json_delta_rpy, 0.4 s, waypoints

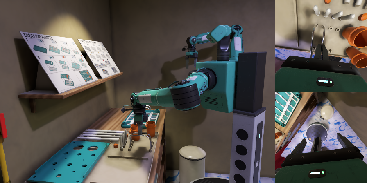R 399 -178 425, 0 0 -100, 0 -100 0, 110. L 257 540 97, 0 0 -100, 61 -79 0, 4. Base. Camera -530 1232 546, 74 -64 -19, -66 -75 -4

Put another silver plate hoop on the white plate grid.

{"right": {"position": {"x": -0.2, "y": -0.2, "z": 0.0}}, "left": {"position": {"x": 5.3, "y": -3.7, "z": 64.1}, "rotation": {"roll": 0.1, "pitch": 0.0, "yaw": 0.0}, "grip": 0.00}}
